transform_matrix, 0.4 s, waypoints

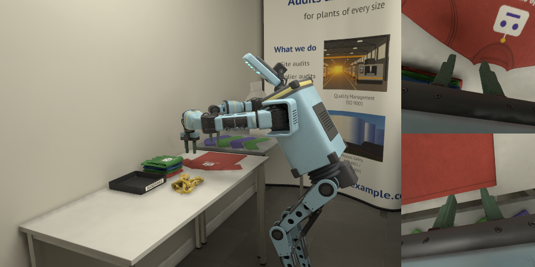R 636 -162 102, 1 1 -100, 100 1 1, 42. L 633 158 97, -1 -1 -100, -100 1 1, 42. Base. Camera -474 1924 616, 50 -85 -19, -87 -50 -4
right matrix: -0.009 1.000 0.008 0.636 1.000 0.008 0.013 -0.162 0.013 0.008 -1.000 0.102; gripper: 0.042
left matrix: -0.005 -1.000 -0.008 0.633 -1.000 0.005 -0.008 0.158 0.008 0.008 -1.000 0.097; gripper: 0.042
base: 0.000 0.000 0.000

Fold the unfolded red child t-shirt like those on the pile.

right matrix: -0.008 1.000 0.001 0.639 1.000 0.008 0.007 -0.173 0.007 0.002 -1.000 0.018
left matrix: -0.005 -1.000 -0.011 0.635 -1.000 0.005 0.000 0.159 0.000 0.011 -1.000 0.016
